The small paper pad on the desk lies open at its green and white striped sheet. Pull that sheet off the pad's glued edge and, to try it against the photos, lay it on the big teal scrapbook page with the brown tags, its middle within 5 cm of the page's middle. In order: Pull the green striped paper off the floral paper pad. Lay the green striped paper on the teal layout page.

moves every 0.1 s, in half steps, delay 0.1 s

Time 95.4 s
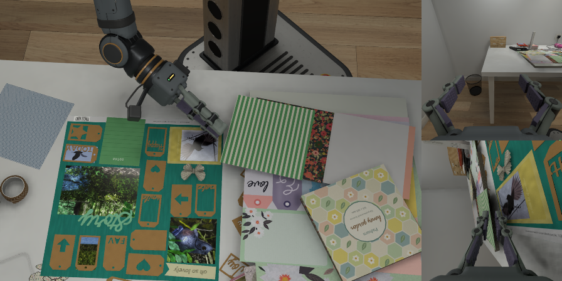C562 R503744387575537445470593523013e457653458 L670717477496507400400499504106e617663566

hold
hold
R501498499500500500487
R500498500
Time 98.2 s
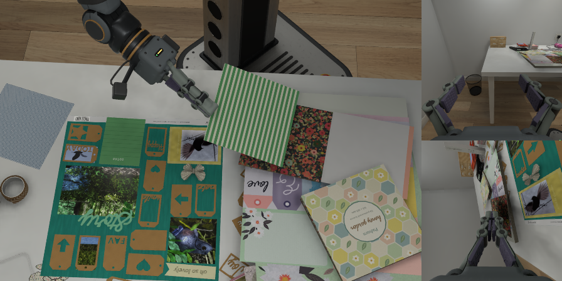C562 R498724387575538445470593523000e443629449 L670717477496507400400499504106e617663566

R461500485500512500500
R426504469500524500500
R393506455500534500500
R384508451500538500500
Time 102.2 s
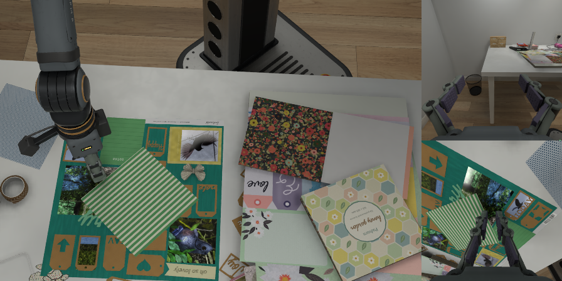C562 R447744367504599491463510592017e450629428 L670717477496507400400499504106e617663566

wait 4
R501498501
hold
hold
hold
R500494503 L500496503
R500484503e500486500 L500486503e500488500
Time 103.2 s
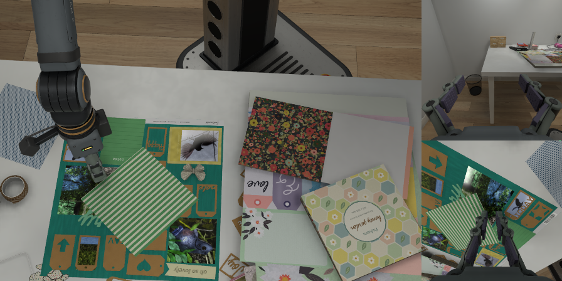C562 R448744367504599491463510592017e450628428 L670716477496507400400499504106e617663567

R500468503e500468500 L500470503e500470500
R500448503e499448499 L500450503e500452503
R500434503e496428493 L500434503e501440507
R500430503e497426491 L500432503e501438507
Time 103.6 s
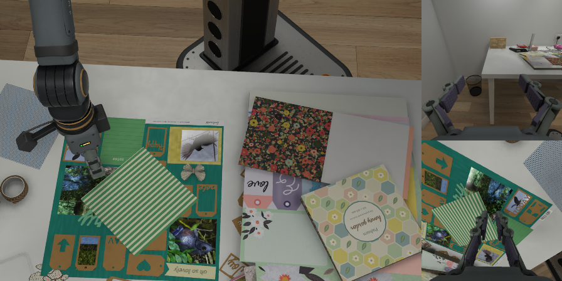C562 R448738367504599490463510592017e449621428 L670710477496507400400499504106e617657567

R500434503e499432496 L500434500e501440504
R500438503e500438497 L499438501e500442500
R500440503e500442500 L499440501e500442500
R501446501e501452504 L500446503e499444496
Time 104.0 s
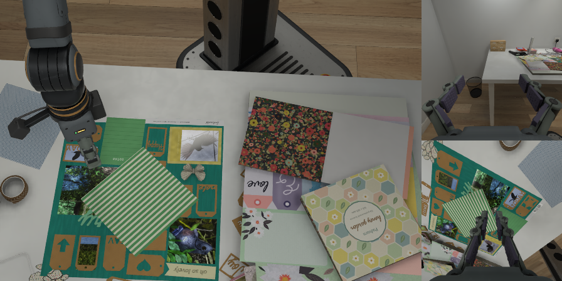C562 R448728367504599490463510592017e449611427 L670700477496507400400499504106e617647568

R500458503e504470510 L500460503e500454489
R500476503
hold
hold
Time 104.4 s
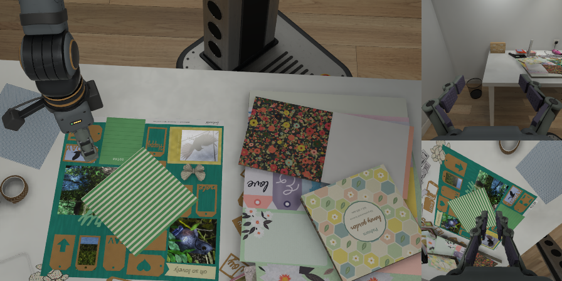C562 R448723368504599491463510592017e450607428 L670695477496507400400499504106e617642566

hold
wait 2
R501496510490494496540
R502496520482486490540
R501498530473480487540
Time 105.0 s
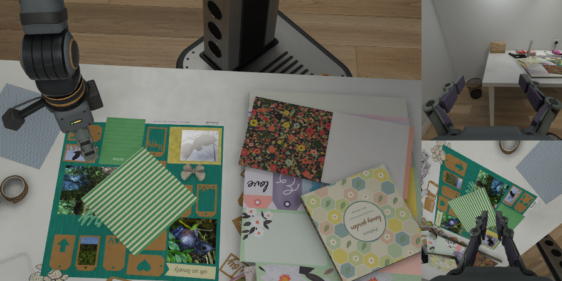C562 R448723368506599488462513591017e449605428 L670695477496507400400499504106e617642566

R499498534471478484540
R498496535469478485540
R495496532471480487540
R494496523479486492537
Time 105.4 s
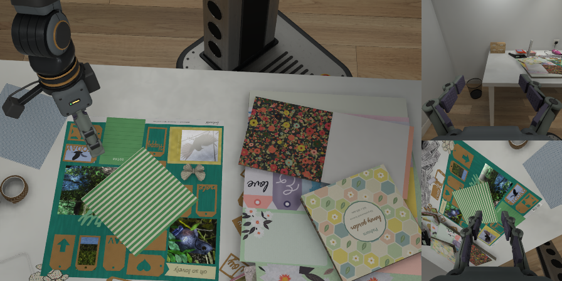C562 R448723373516595475453530583055e446600430 L670695477496507400400499504106e617642566

hold
hold
hold
hold
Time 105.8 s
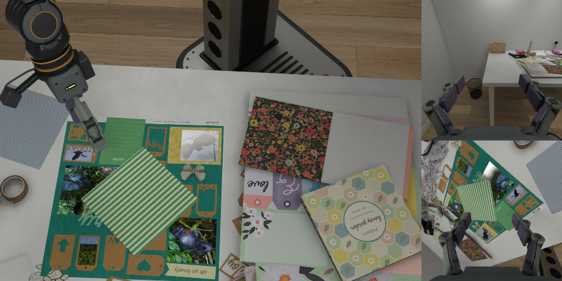C562 R448723375520593469450537578085e445599432 L670695477496507400400499504106e617642566

hold
R500498503
hold
hold
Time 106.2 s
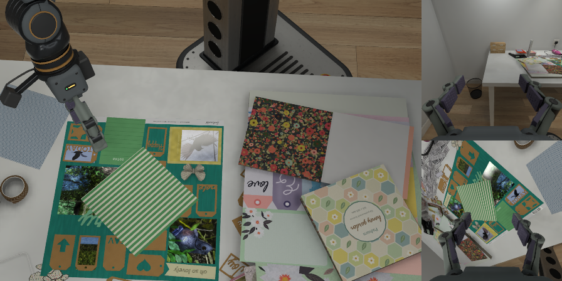C562 R448723375520593469450537578085e445599432 L670695477496507400400499504106e617642566

hold
hold
hold
hold
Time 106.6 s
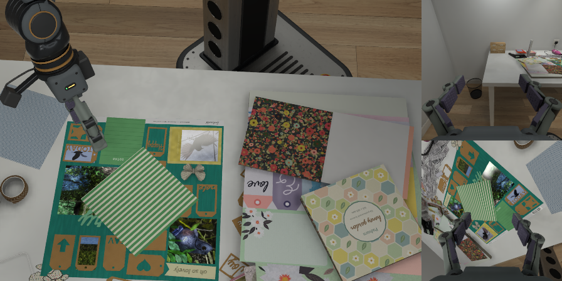C562 R448723375520593469450537578085e445599432 L670695477496507400400499504106e617641566

done
